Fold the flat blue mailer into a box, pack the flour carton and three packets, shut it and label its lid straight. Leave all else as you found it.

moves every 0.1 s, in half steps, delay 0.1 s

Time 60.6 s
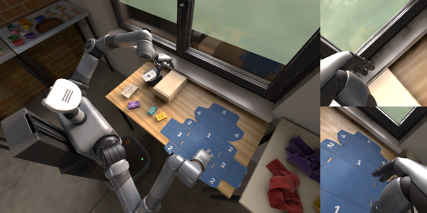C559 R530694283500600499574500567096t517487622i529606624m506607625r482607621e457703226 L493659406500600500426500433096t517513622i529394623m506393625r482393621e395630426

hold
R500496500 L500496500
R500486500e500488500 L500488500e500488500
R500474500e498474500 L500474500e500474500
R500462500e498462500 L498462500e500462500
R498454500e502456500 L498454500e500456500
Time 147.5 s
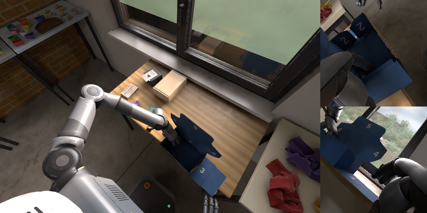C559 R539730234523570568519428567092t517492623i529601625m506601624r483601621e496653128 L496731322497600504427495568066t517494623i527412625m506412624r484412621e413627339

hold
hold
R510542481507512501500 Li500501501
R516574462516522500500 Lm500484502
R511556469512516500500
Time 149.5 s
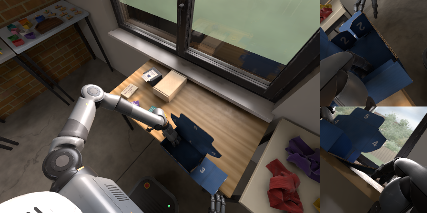C559 R550736238518569570516428568087t517495624i528598625m506599624r483600621e506661134 L496731322497600504427495568066t517494623i527411625m506412625r484412621e414627339

R506422549486454503500t500518501i499491501r500495500
R499426557487454500500t501524499i499488500m500492500 Li500504500m500481501
R494432565487454500500t501518498i500491500m500493500r500495500
R489442572488454500500t501513497i500492499m500492500
R485450577488456500500i500494499m500494500 Li500505500
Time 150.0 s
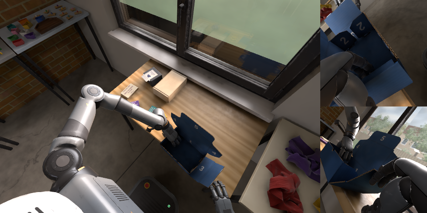C559 R548716251489578561485438577044t518524624i527582626m506588624r483593621e537641137 L497731322497600504427495568066t517494623i527411625m506413624r484412621e414627339

R478460580490458499500t500497499i500499499m500498500r500499500
R469472585490460499500t499491500i500500499m500496500r501492500 Lm500480501
R460492585492460498500t499482501i501507500m500501500r501494500
R455510586495460498500t499489501i500502500m500496500r501490500
R459526588495464498500t500492500i500503500m500499500r500496500
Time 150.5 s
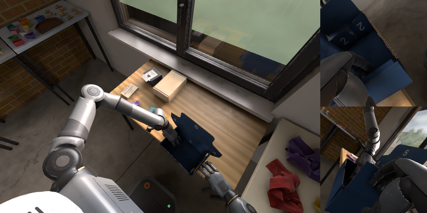C559 R538709272471584546455445570050t517516624i527581625m506583624r484586621e558636158 L497731322497600504427495568065t517494623i527412625m506412624r484412621e413627339

R469532585493472495500t500496500i500503500m500501500r500499500
R480530559485484490500i501506500m500503500r500502500 Lm500480501
R488524529480496484500i501506500
R496520514478500480500i500501500m500503501
R497520511478500480500t500501500i500498500m500500501r500499500 Lm500480501
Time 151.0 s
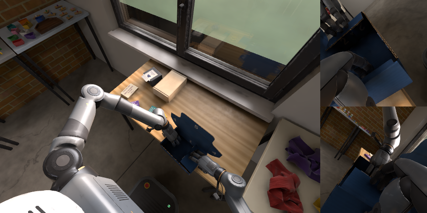C559 R531715286472591531439458567058t517510624i527585625m506584624r484584621e566642179 L496731322497600504427495568065t517494623i527413625m506412624r484412621e413627339

R499526510478500480500t500504500m500499500
R499532507479500482500t500510500i500495500m500497500r500496500
R503534505480500484500t501514499i500494500m500496500r500495500 Li500503500
R504532503481500485500t500505499i500498500m500498500
R505526502485500490500t500505499i500497500m500495500r501494500
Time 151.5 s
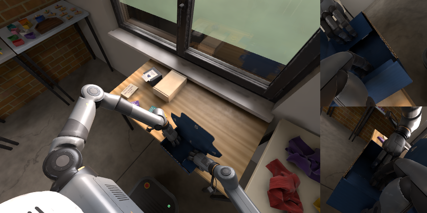C559 R531722287489598513434482573046t517518624i527580625m506582624r484580621e570634191 L496731322497600504427495568065t517494623i527413625m506412624r484412621e413627339

R505522502490500494500i500496500m500495500
R507520501493500495500t500503500r500499500 Li500502501
R506520499493500495500t500504500m500497500r500499500
R506518499493500495500t500505500i500497500m500497500
R507512501m500497500
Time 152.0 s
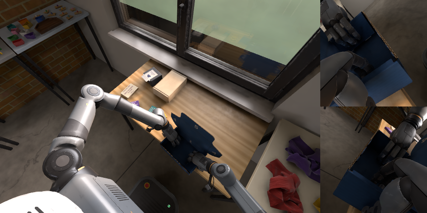C559 R531727286495600506433493574038t517522623i526576625m506577624r485576621e571630198 L496731322497600504427495568065t517494623i527413625m506411625r484412621e413627339

R507510501496500497500t500504500i500497500m500496500
R508512498496500497500t500505499i500496499r500499500 L498528501i500501500
R508512498496500497500t500505499i500495499m500496500
R509510500496500497500t501506499i500495499m500496499r500499500
R507508501496500497500t501506499i500495499m500496499r500498500 Lm500481501
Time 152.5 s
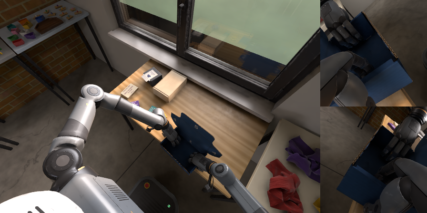C559 R533729285498600503433497574028t517528622i526571624m506573624r485575621e571629201 L496731323497600504427495568066t517494623i527413625m506411625r484412621e413627339

R508506498496500497500t501506499i500495499m500496499
R510506497496500497500t500506498i500494499m500495499r500498500 Li500501500m500482501
R512506496497500499500t500507498i499493499m500494499r500498500
R509504495504500507500
R511502494511500512500t501507498i499492499m500493499r500497499
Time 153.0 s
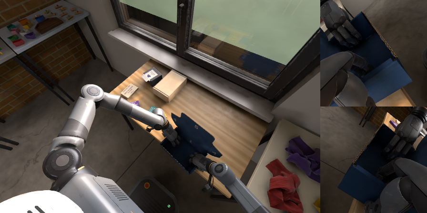C559 R533729284499600502433498574023t517531622i526571624m506572624r485573621e571628202 L496731323497600504427495568067t517494623i527412625m506410624r484412621e413627339

R511502494515500515500t501509498i499491499 Lm500483501
R509502495515500515500t501510497i499490498m500492498 Lm500485501
R506502499514500513500t501511497i499489497m500492498
R506502499516500512500t502512497i499488497m500491498 Lm500486501
R506500499517502514500t502513496i499488497 Li500503500m500487502
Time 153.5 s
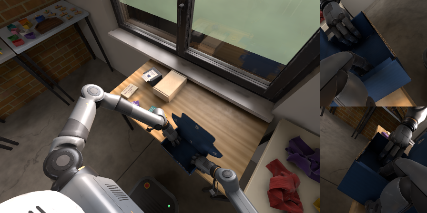C559 R534729283487598514434481573021t517532622i526569624m506570625r485571620e569637191 L497731322497600504427495568068t517494623i527411625m506409624r484412621e413627339

R506500499515502515500t502515496i499488497m500491497
R507502501513500511500t502516495i499487497m500490497r500498500 Lm500488502
R507502501512500509500t503517494i499486496 Lm500488502
R505502502509500509500 Lm500489502
Rt503518493i499485495m500490496r500497500
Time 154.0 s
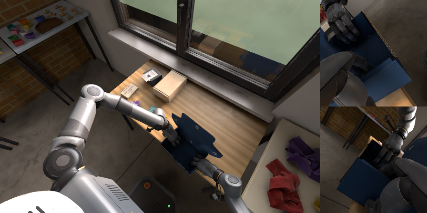C559 R534729283478594525437467570017t517534621i525567624m506568625r485570621e566644183 L497731322497600504427495568067t517494623i527412625m506409624r484412621e413627339

R504502503502502504500t503519493m500490496
Lm500490502
Rt503520493i499487496r500497499
Rt503521492i499487496m500492497
Rt503522491i499487496m500492497r500497500 Lm500490503
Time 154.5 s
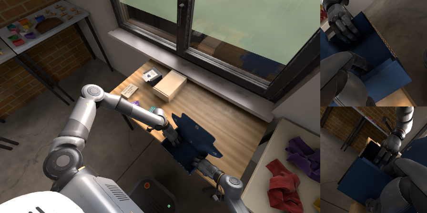C559 R535729283476594526438465570011t517536621i525563623m506564624r486567620e565646182 L497731322497600504427495568066t517494623i527413625m506410624r484412621e414627339

Rt504523490i499486495m500491497r500498500 Li500501500m500491503
hold
Rt504524490r500497500
hold
Li500499500m500491503
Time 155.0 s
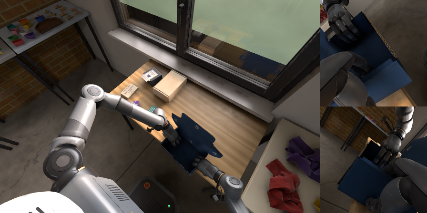C559 R535729282476594526438465570007t517537621i525560623m506561623r486564620e565646182 L497731322497600505427495568066t517494623i527413625m506411625r484412621e414627339

Rr500497499
R499502507504498503500
R501502506507498505500 Lm500492502
R501502506506500506500
hold
hold
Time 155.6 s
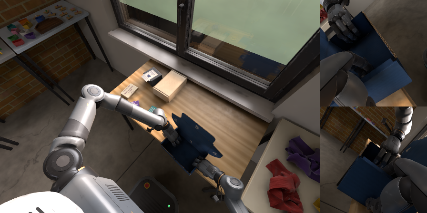C559 R535729282475593528438463569006t517537621i525560622m506560623r486563620e565647181 L497731322497600505427495568066t517494623i527413625m506411625r484412621e414627339

hold
Lm500493503
hold
Li500499500m500494503
Ri499490497m500495498
Rt503522490i499491497
R499508507501496502500t503519493i500493498m500497499r500499500
R499516507498492501500t503516494i500494499
R499522507498494501500t502515495i500495499m500498499
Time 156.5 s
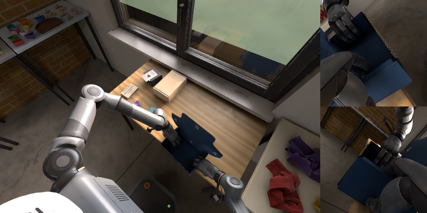C559 R535729282476593526437464569006t517537621i525560623m506560623r486563620e565646182 L497731322497600505427495568066t517494623i527412625m506411625r484412621e414627339

R499530507t502513495 Lm500494502
R498536505
R498540505t501512496
R500542504 Li500501500
R500538504501498502500 Lm500495502
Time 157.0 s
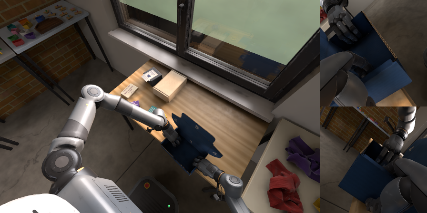C559 R535730283476594525435465568008t517536621i525561623m506560623r486562620e565647184 L497731322497600505427495568066t517494623i527412625m506411625r484412621e414627339

hold
R499534503
hold
R499536503
R499540503t501512497m500499500 Lm500496502
hold
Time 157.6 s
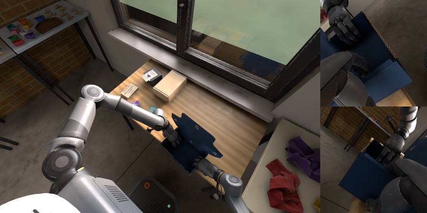C559 R535731283477594525435466568008t517536621i525561623m506560623r486562620e565647185 L497731322497600505426495568067t517494623i527412625m506411624r484412621e414627339

R501540502
Li500502500
Lm500497503
R501536502t501515495
R500518500504502507500t503524490i499488496m500496498r500498500 Li500502501
R500494500507506510500t503526490i499487496m500495498
R501488502t503526489
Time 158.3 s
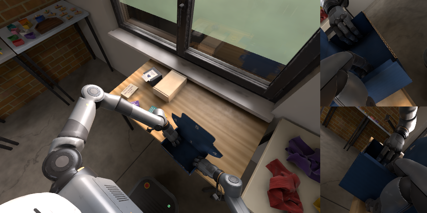C559 R535731283477594525436466569007t517535622i525559622m506559623r486561620e565647184 L497731322498600505426495568066t517494623i527413625m506411625r484412621e414627339

Ri499491497r500498499 Lm500497502
R501490502508500507500 L493528504
R501492502t505528488 Li500500499m500498502
hold
hold
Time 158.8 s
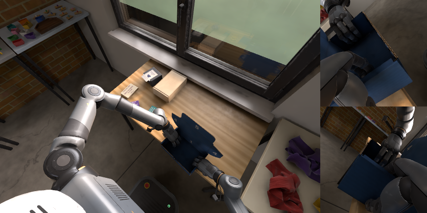C559 R535730283476593527438464570007t516534622i525558622m506558623r486561620e565647182 L497731322497600504427495568065t517494623i527413625m506411624r484412621e414627339

Li500499500
hold
Rt505526488i499492497m500497498r500499500 L491528505
R502498504505496504500t505523490i500495498m500498499
R502506504501492502500t504521492i500496499m500499500
R501512502501492502500t504519493i500496499 Li500498501
R501520502t503517493i500496499 Lm500497503
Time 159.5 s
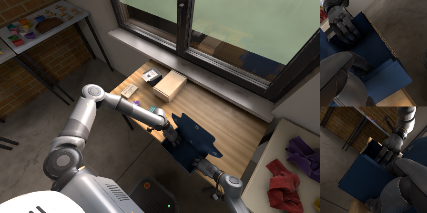C559 R535730283477594525436466569007t517535622i525559622m506559623r486561620e565646183 L497731322497600504427495568065t517494623i527413624m506412624r484412621e414627339

R501526502t503517494m500499499r500500501
R500532500t503516494i500496499 L493528504
R500532500t502515495r500499500
R500532500r500498499 Lm500498502
Rt501514496 Li500497499
hold
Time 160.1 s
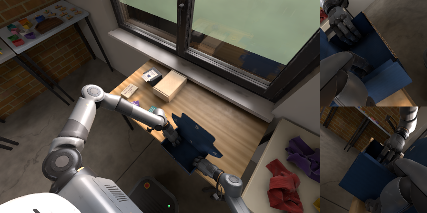C559 R535731283477594525435466568008t517535622i525560623m506559623r486560620e565647184 L497731322497600505427495568065t517494623i527413625m506411625r484412621e414627339

hold
R501536502 L491528505
R500542500 Li500501500
R500544500 L494528506
Li500502500
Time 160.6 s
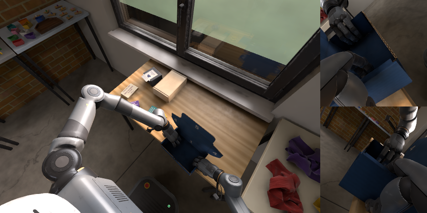C559 R535731283477594525435466568008t517535622i525560623m506559623r486560620e565647185 L497731322498600505426495568067t517494623i527410624m506411625r484412621e414627339

hold
hold
R500516500504504507500t502517494i499494498 Lm500499502
R500492500507506510500t503525490i499489497m500496499r500498499
R501488502t504526489i499489496m500496498r500497499
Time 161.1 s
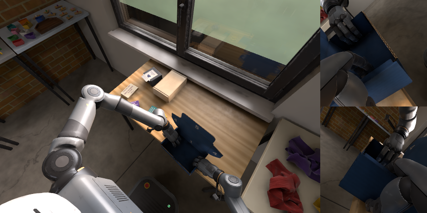C559 R535731283477594525436466569008t516535622i525559622m506559623r486560620e565647184 L497731322498600504427495568066t517494623i527412624m506411624r484412621e414627339

R501490502508502507500t504528488i499489496m500495498
Li500500501
L491526505m500499503
Rt505529487i499492498
hold
hold
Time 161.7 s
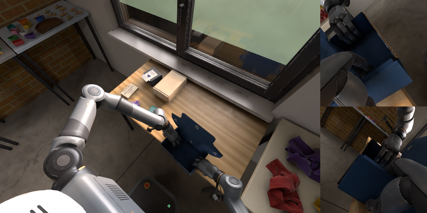C559 R535730283476593527438464570006t516534623i524557622m506557622r486559620e565647182 L497731322497600504427495568066t517494623i527412625m506412625r484412621e414627339

R501492502498498501500 L491528505
R500492504492498493500
R498494505488498491500t506530486i499489496m500494498
R497494506488500491500
R497496506492500493500
